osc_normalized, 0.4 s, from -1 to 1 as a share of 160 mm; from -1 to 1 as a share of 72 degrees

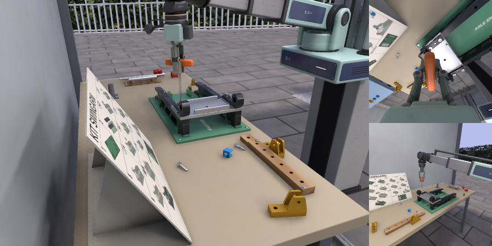R 759 176 1026, -2 1 -100, -63 -78 0, 16. Base. Camera 1010 989 1237, -28 -86 -43, -95 32 -3

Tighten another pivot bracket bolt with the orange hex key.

[0.001, 0.015, 0.004, 0.001, -0.001, 0.645, 1.00, 0.000, 0.000, 0.000]
